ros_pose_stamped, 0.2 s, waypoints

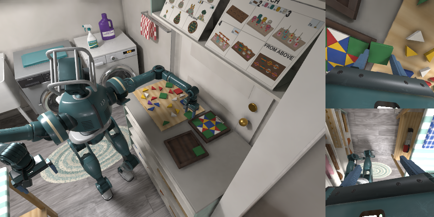R 307 -370 314, 0 0 -100, 0 -100 0, 110. L 383 559 70, -1 0 -100, -100 8 1, 59. Base. Camera 912 -261 1099, -49 50 -72, 71 70 0
right_pose: {position: {x: 0.3070, y: -0.3696, z: 0.3135}, orientation: {x: 1.000, y: 0.000, z: 0.000, w: 0.001}}
right_gripper: {position: 0.1100}
left_pose: {position: {x: 0.3826, y: 0.5587, z: 0.0697}, orientation: {x: 0.678, y: -0.735, z: -0.004, w: 0.004}}
left_gripper: {position: 0.0594}
base: {forward: 0.0000, left: 0.0000, turn_left: 0.000}

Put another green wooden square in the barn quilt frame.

right_pose: {position: {x: 0.3071, y: -0.3695, z: 0.3135}, orientation: {x: 1.000, y: 0.000, z: 0.000, w: 0.001}}
left_pose: {position: {x: 0.4141, y: 0.5196, z: 0.0697}, orientation: {x: 0.652, y: -0.758, z: 0.000, w: 0.003}}
left_gripper: {position: 0.0573}
base: {forward: -0.0001, left: 0.0000, turn_left: 0.000}
